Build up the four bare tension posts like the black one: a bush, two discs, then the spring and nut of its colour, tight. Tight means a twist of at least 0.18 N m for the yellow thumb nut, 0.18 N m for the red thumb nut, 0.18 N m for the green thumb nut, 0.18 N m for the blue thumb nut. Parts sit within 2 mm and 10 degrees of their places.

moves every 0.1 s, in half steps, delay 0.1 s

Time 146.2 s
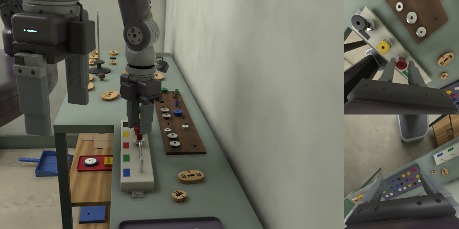C523 R468547356500600500521500598094e412452374 L488590445500600500572500430035e460470455

L528468537500468498500
L553486566500438500494
L568504580500424500500
L571514583500422500500
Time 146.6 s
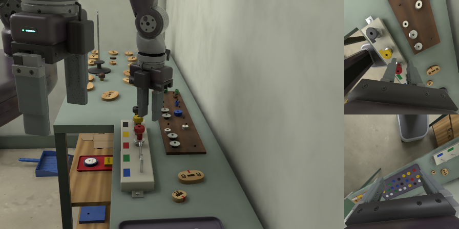C523 R468547356500600500521500598094e412452374 L497586456500600500592500460029e462469463

L569518584500420500500
L565522582502420500500
L561528577502420500500
L558532570502420500500
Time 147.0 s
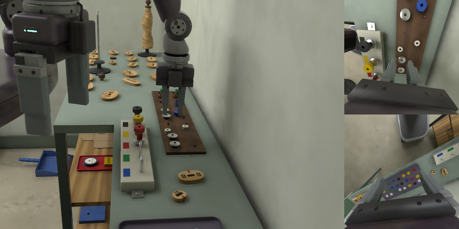C523 R468547356500600500521500598094e411452374 L511591473500600499599501516029e472476472

L545534556502422498500
L531536540502426498500
L515530521502452498500
L504524507
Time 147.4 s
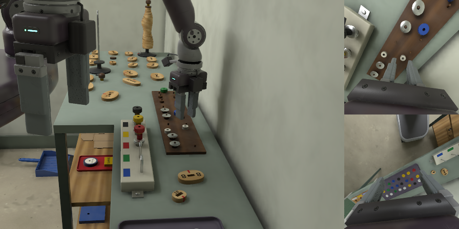C523 R468547357500600500521500598094e411452374 L518599482500600499580500560029e478484478

L500512500
hold
L498498498500500500500
hold
L498498500
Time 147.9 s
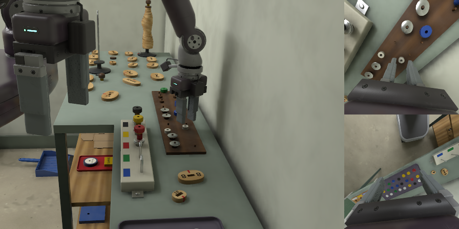C523 R468547357500600500521500598094e411452374 L518600482500600500579500561029e479485478

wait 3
L498514500
L498528500
L498528498
L498518498
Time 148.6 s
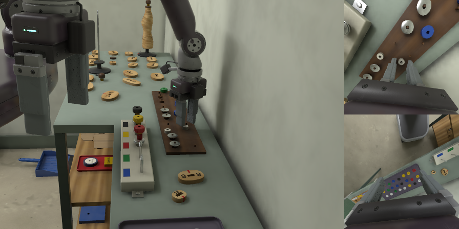C523 R468547357500600500521500598094e411452374 L518604482500600500579500561029e481489478

L498508500
L498500500
hold
L498498498500500500484
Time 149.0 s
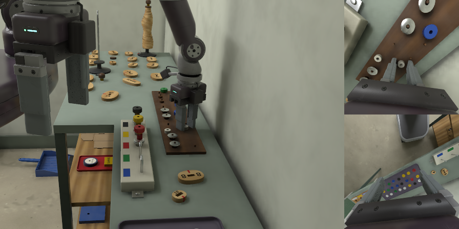C523 R468547357500600500521500598094e411452374 L518606482500600500579500561029e481490478

hold
hold
L498498500
L498498500500500500495
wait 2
L498478500
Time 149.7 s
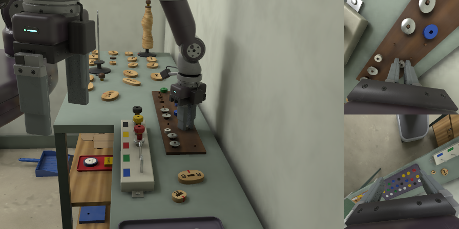C523 R468547357500600500521500598094e411452374 L518606482500600500579500561017e481490478

L494458493500496500500
L480448465500480500500
L461452433500464500500
L451460414500454502500
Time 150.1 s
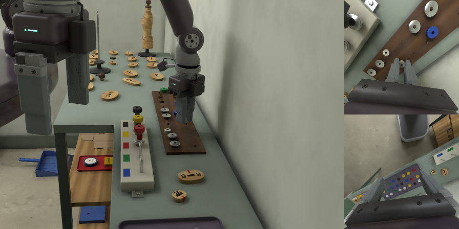C523 R468547357499600500521500598094e411452374 L514597475501600500570499571017e476481473

L448466407500452502500
L448470407500452502500
L446474407498452500500
L446478407498452500500
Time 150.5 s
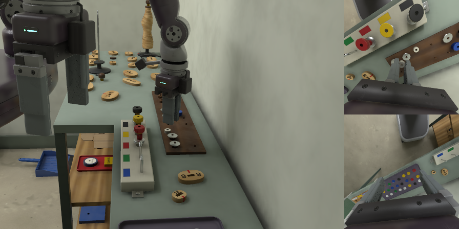C523 R468547356499600500521500598094e412452374 L504591456501600501542499591017e468474462

L446478407498452500500
L450482410498452500500
L454486416498452500500
L460492427498450500500
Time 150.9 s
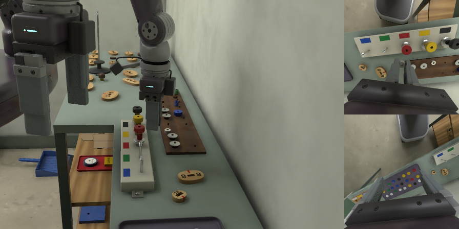C523 R468547356499600500521500598094e412452374 L494587437501600501508499600017e460470451

L468498445498454500500
L479508468498470500500
L491516488
L498512498
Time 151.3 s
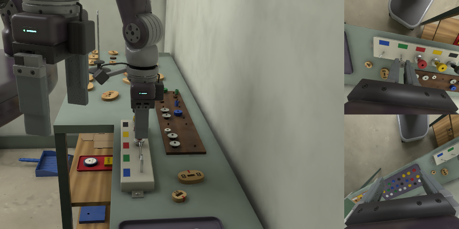C523 R468547356500600500521500598094e412452374 L490589429500600500486500599017e459471447

hold
hold
hold
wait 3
L498504500
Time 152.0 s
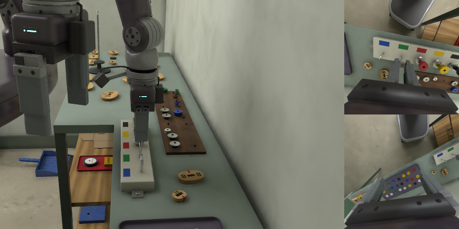C523 R468547356500600500521500598094e412452374 L490589429500600500486500599017e459472446

L498510500
L498516500
L498518500
L498518502
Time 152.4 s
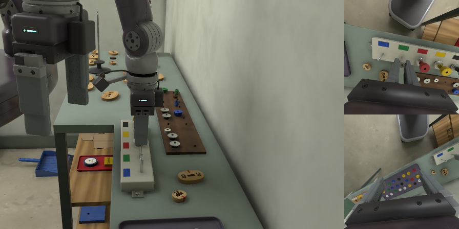C523 R468547356500600500521500598094e412452374 L490592429500600500486500599017e460473446

L498512502
hold
L498500500
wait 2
L498520500
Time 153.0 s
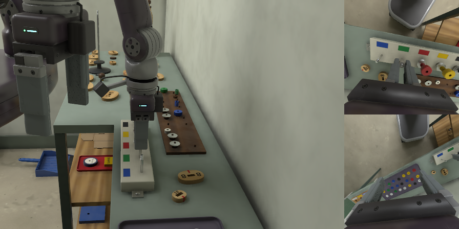C523 R468547356500600500521500598094e412452374 L490594429500600500486500599017e462475445

L498538500
L498536502
L498522502500500500510
L498510500
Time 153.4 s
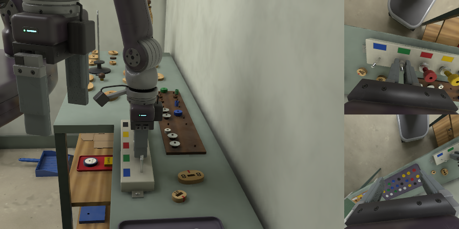C523 R468547356500600500521500598094e412452374 L490601429500600500486500599019e465480443

hold
hold
hold
hold
L498476502
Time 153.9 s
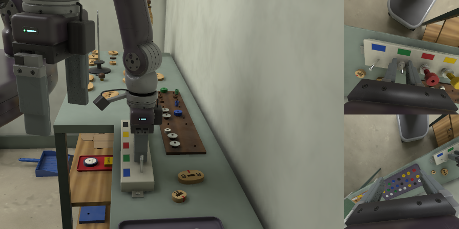C523 R468547356500600500521500598094e412452374 L489602429500600500486500599027e465480443

L498452502
L499424506
L501408516500500500510
L506414546
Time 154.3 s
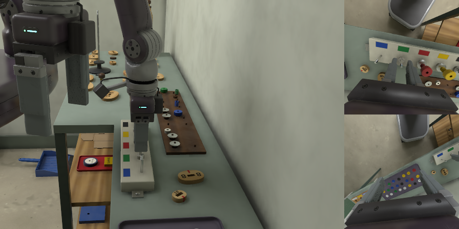C523 R468547356500600500521500598094e412452374 L490590430501600500486500599032e458470448

L510434576
L516460597500500502500
L516484605500500502500
L517502609
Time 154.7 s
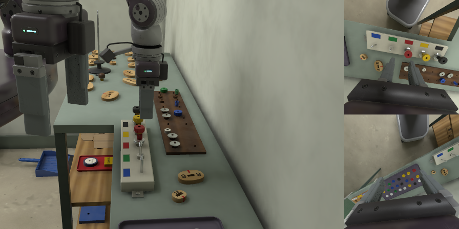C523 R468547356500600500521500598094e412452374 L492578446500600499486501599037e454464460

L517512609
L517520609
L515526607
L514530605
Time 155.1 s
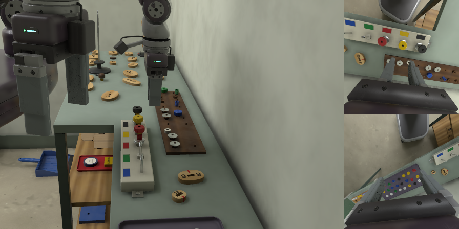C523 R468547356500600500521500598094e412452374 L496581468500600499486501599037e459466471

L516534605
L518536605
L516538603
L514540597
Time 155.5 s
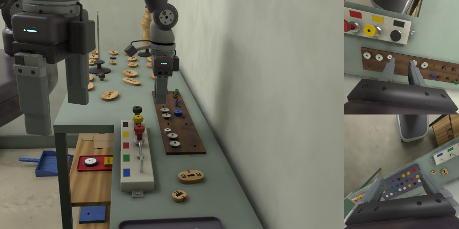C523 R468547356500600500521500598094e412452374 L500588490500600499486501599037e465473484

L513540589
L510538576
L506534558
L503528534
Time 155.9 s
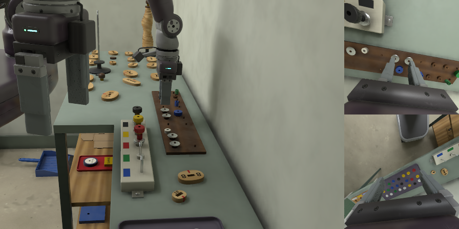C523 R468547357500600500521500598094e412452374 L502597507499600499486500599037e470480494

L501522516
hold
L498502500
hold
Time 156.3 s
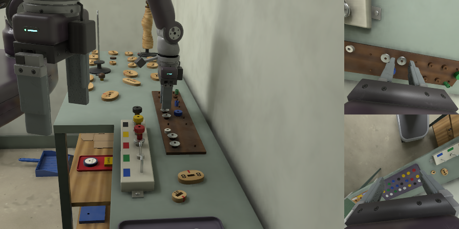C523 R468547357500600500521500598094e412452374 L503601511500600500486500599037e471483496

hold
hold
L498512500
L498522500
L498522500
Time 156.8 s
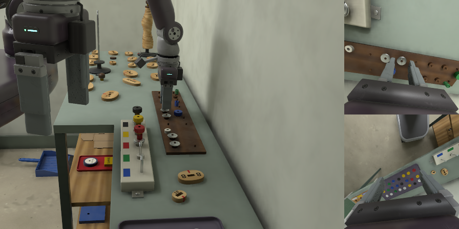C523 R468547357500600500521500598094e412452374 L503602511500600500486500599037e472485496

L498514498
L498506498
hold
hold
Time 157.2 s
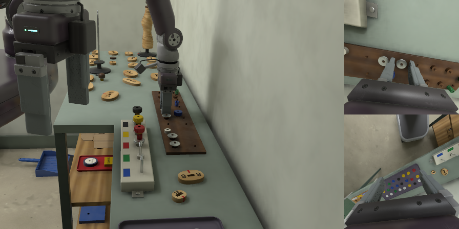C523 R468547357500600500521500598094e412452374 L503605511500600500486500599037e473487496

L496498499500500500487
hold
L498498500
hold
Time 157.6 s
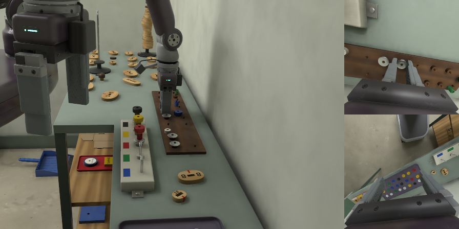C523 R468547357500600500521500598094e412452374 L503605511500600500486500599027e473486496

L498498500500500498496
L498498498
hold
hold
hold
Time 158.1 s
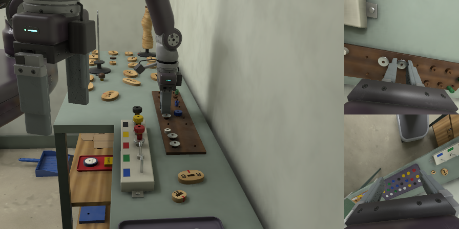C523 R468547357500600500521500598094e412452374 L503605511500600500486500599026e473486497

L498478498
L498458492
L491450459
L486456423
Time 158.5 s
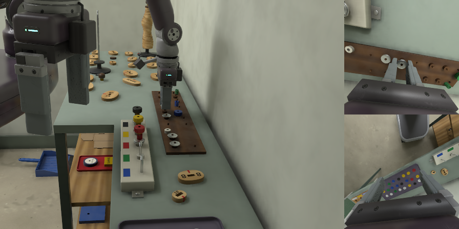C523 R468547357499600500521500598094e412452374 L502600509501600500486500599026e471483495

L481464402
L480470396498500502500
L480474394
L480476396
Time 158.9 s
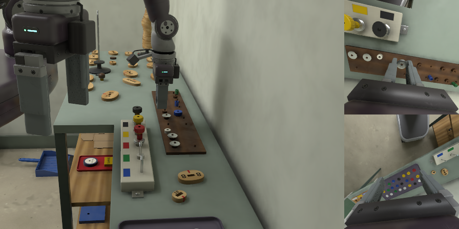C523 R468547356499600500521500598094e412452374 L499592486500600501486499599026e466474480

L480478394
L481480394
L481482392
L480484394
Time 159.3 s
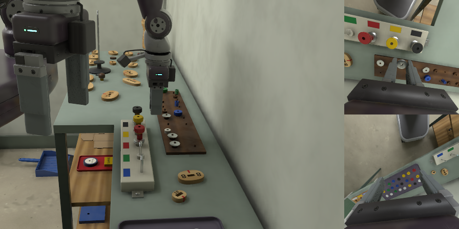C523 R468547356499600500521500598094e412452374 L496589467500600501486499599026e463470470

L480484394
L481488394
L482492395
L482498404498500500500
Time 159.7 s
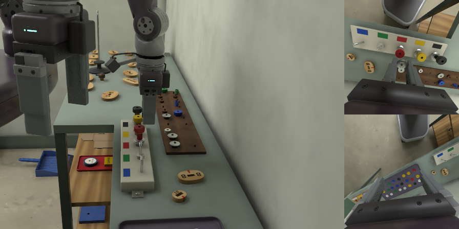C523 R468547356500600500521500598094e412452374 L492586442500600501486499599026e459469455

L485506421
L489514441
L493520467
L498520488
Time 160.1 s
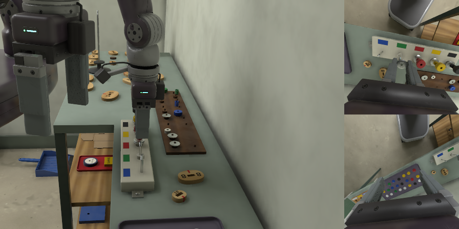C523 R468547356500600500521500598094e412452374 L490589430500600500486500599026e459471447

L500514500
L498504502
hold
hold
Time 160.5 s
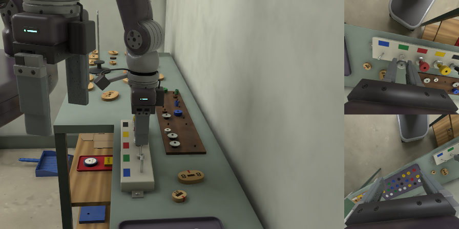C523 R468547356500600500521500598094e412452374 L490591429500600500486500599026e460473446

hold
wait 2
L498504500
L498508500
L500514500
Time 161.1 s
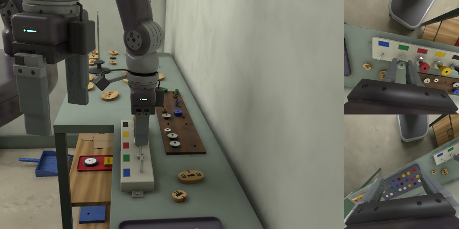C523 R468547356500600500521500598094e412452374 L490592429500600500486500599026e460473446

L500518500
L498518502
L498512502
hold
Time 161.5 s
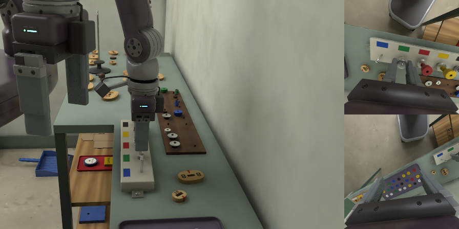C523 R468547356500600500521500598094e412452374 L490595429500600500486500599026e462476445

L498500500
hold
hold
L498512500
L498526500
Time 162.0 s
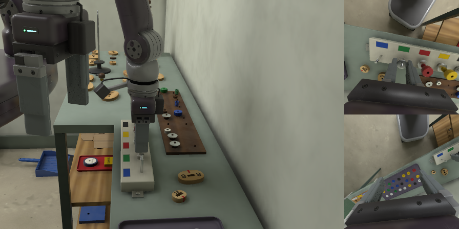C523 R468547356500600500521500598094e412452374 L490596429500600500486500599026e463477444

L498524500
L498516500500500498510
hold
L498502502500500500500
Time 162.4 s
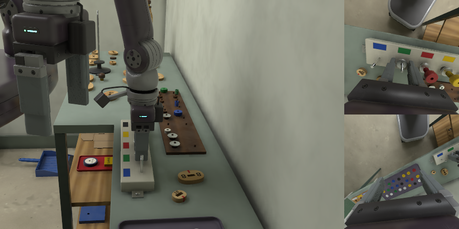C523 R468547356500600500521500598094e412452374 L490600429500600500486500599036e465479443

hold
hold
L498498500
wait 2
L498478500
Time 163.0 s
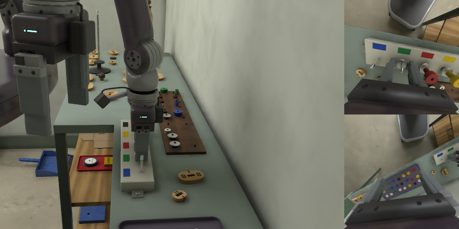C523 R468547356500600500521500598094e412452374 L490601429500600500486500599036e465480443

L498454502
L500426510
L503414524500500500503
L509428553
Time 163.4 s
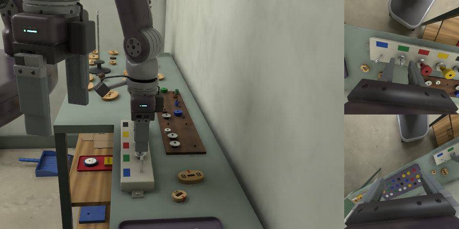C523 R468547356500600500521500598094e412452374 L490590431500600500486500599036e458470448

L517456582
L522484602
L522502606
L520512606
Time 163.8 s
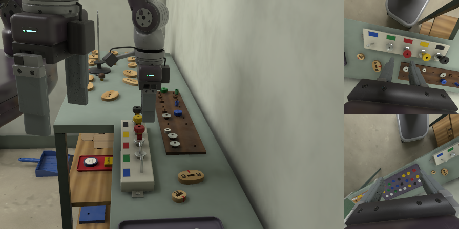C523 R468547356500600500521500598094e412452374 L494582447500600499486501599039e458466460

L520518606
L520524604
L520528604
L520532602502500500500
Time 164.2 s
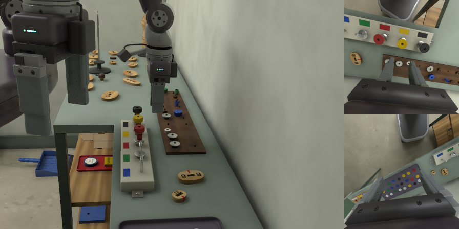C523 R468547356500600500521500598094e412452374 L498586469500600499486501599039e463470471

L519534600
L518536596
L517536588
L513534573
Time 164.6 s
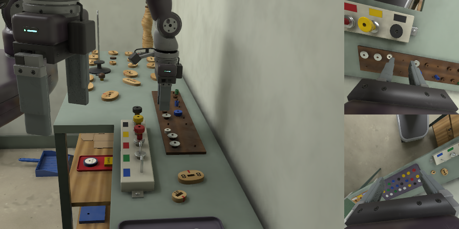C523 R468547357500600500521500598094e412452374 L502593489500600499486501599039e469477483

L510530555
L505526534
L499522515
hold
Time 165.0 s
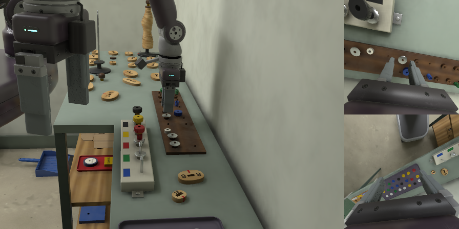C523 R468547357500600500521500598094e412452374 L504599499500600500486500599039e472482489

L498502500
hold
hold
hold
L498510500
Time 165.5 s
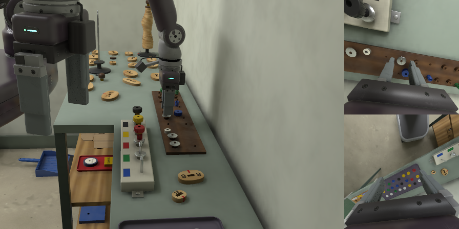C523 R468547357500600500521500598094e412452374 L504601499500600500486500599039e472482489

L498520498
L498520498
L498512500
L498504500
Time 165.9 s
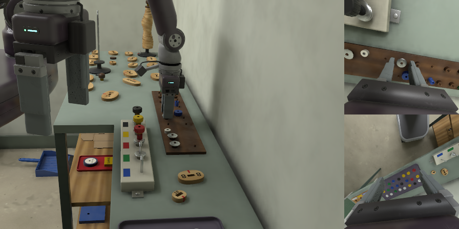C523 R468547357500600500521500598094e412452374 L504604499500600500486500599039e474485489

hold
hold
L498498500500500500484
hold
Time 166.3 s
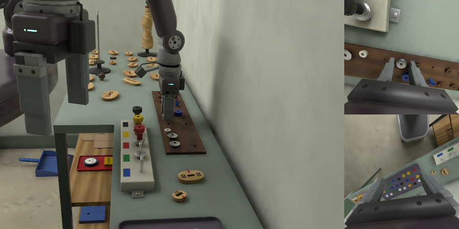C523 R468547357500600500521500598094e412452374 L504605499500600500486500599026e474485489

hold
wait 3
L498478498
L496456493
L490444463
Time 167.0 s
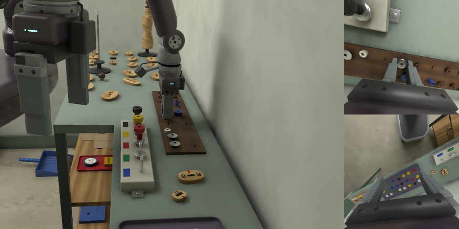C523 R468547357499600500521500598094e412452374 L504602499500600500486500599026e472482488

L483446430
L478456407
L476468399
L476476395
